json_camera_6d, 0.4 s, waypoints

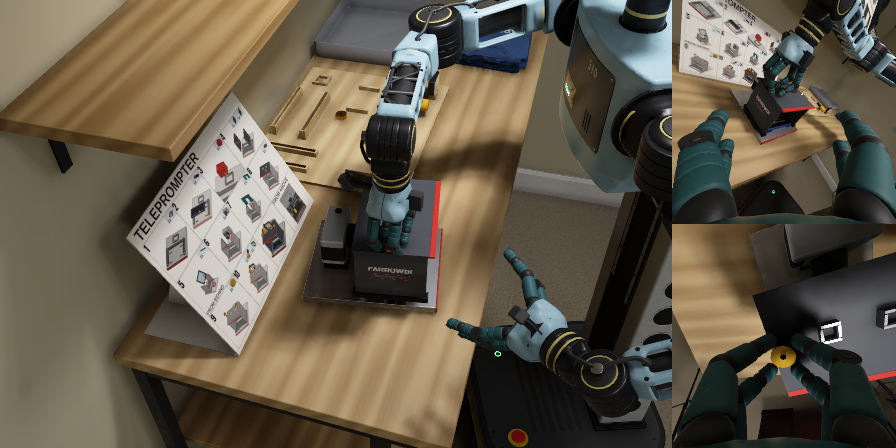R 95 29 1201, 6 72 70, 40 -65 64, 14, tips 19 -15 131, 19 15 131, -19 15 131, -19 -15 131. L 227 107 1039, -50 -42 76, 63 -77 -1, 112, tips 19 66 131, 19 -66 131, -19 -66 131, -19 66 131. Base. Camera 1024, -5 -72 -69
{"right": {"position": [0.095, 0.029, 1.201], "rotation": [-0.913, -0.245, 0.325, 0.403, -0.653, 0.641], "gripper": 0.014, "thumb": [0.019, -0.015, 0.131], "index": [0.019, 0.015, 0.131], "middle": [-0.019, 0.015, 0.131], "ring": [-0.019, -0.015, 0.131]}, "left": {"position": [0.227, 0.107, 1.039], "rotation": [-0.592, -0.473, -0.653, 0.632, -0.775, -0.012], "gripper": 0.112, "thumb": [0.019, 0.066, 0.131], "index": [0.019, -0.066, 0.131], "middle": [-0.019, -0.066, 0.131], "ring": [-0.019, 0.066, 0.131]}, "base": [0.000, 0.000, 0.000]}

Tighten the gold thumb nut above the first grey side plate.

{"right": {"position": [0.094, 0.029, 1.200], "rotation": [-0.913, -0.245, 0.326, 0.404, -0.655, 0.639], "gripper": 0.005, "thumb": [0.019, -0.010, 0.131], "index": [0.019, 0.010, 0.131], "middle": [-0.019, 0.009, 0.131], "ring": [-0.019, -0.010, 0.131]}, "left": {"position": [0.227, 0.107, 1.039], "rotation": [-0.592, -0.473, -0.652, 0.632, -0.775, -0.012], "gripper": 0.112, "thumb": [0.019, 0.066, 0.131], "index": [0.019, -0.066, 0.131], "middle": [-0.019, -0.066, 0.131], "ring": [-0.019, 0.065, 0.131]}, "base": [0.000, 0.000, 0.000]}
